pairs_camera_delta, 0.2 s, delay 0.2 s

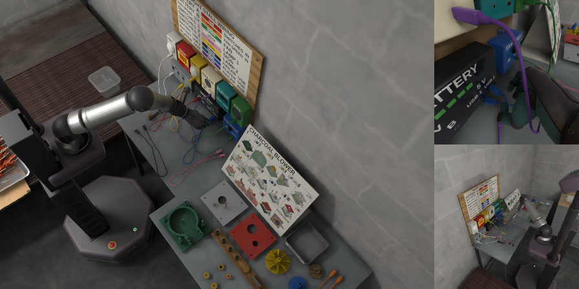R -54 -125 1902, 38 8 92, 76 54 -36, 13, tips 17 27 107, 17 67 107, 6 43 74, -10 40 66, -21 39 60. Base. Camera 1634, 1 -50 -87

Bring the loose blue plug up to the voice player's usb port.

position x=-14 y=+7 z=-10 rotation rx=+0.1 ry=-0.1 rz=+0.2 grip=-1 thumb thumb_x=+1 thumb_y=+1 thumb_z=-1 index index_x=+0 index_y=+0 index_z=+0 middle middle_x=+0 middle_y=+0 middle_z=+0 ring ring_x=+0 ring_y=+0 ring_z=+0 little little_x=+1 little_y=+0 little_z=+0 | base forward=+0 left=+0 turn_left=+0.0
